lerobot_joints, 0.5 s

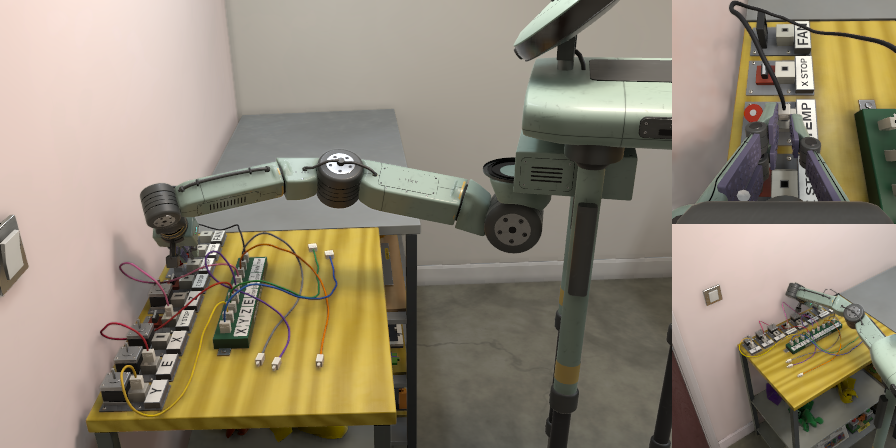R joints -1 104 -113 40 77 -100 108, 935 77 63, 21 -63 -74, -96 -29 -2, 12. Torso joints 609. Base. Camera 155 1284 754, 30 -86 -42, -95 -31 -5
{"j1.pos": -1.0, "j2.pos": 104.0, "j3.pos": -112.9, "j4.pos": 40.1, "j5.pos": 76.5, "j6.pos": -100.1, "j7.pos": 108.3, "grip.pos": 10, "t1.pos": 609.2, "forward.pos": 0.0, "left.pos": 0.0, "turn_left.pos": 0.0}

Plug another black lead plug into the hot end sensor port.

{"j1.pos": -0.5, "j2.pos": 103.2, "j3.pos": -112.6, "j4.pos": 40.9, "j5.pos": 76.1, "j6.pos": -99.5, "j7.pos": 109.7, "grip.pos": 0, "t1.pos": 609.1, "forward.pos": 0.1, "left.pos": -0.1, "turn_left.pos": 0.0}
